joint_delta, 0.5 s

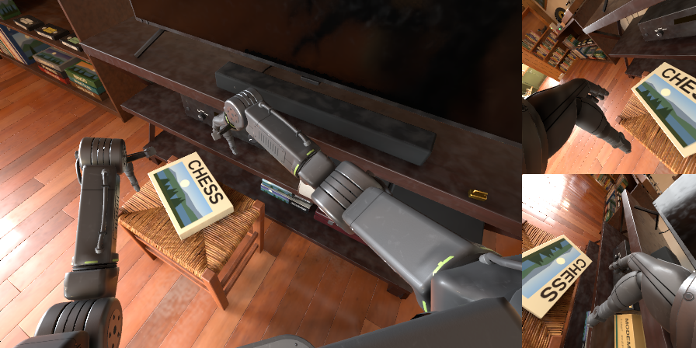R joints 51 4 -39 53 29 -57 5, 678 -47 567, 0 0 -100, 92 39 0, 81, tips 13 -10 103, 18 89 104, 3 90 105, -11 90 102, -24 88 86. L joints 28 4 -8 85 -10 -78 28, 615 211 567, 0 0 -100, -93 -36 0, 81, tips 13 10 103, 18 -89 104, 3 -90 105, -11 -90 102, -24 -88 86. Torso joints 603. Camera 127 -17 1126, 59 -14 -80, -24 -97 0

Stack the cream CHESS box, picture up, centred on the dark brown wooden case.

R499498497488502512498500 L498505494491503511508500 T464
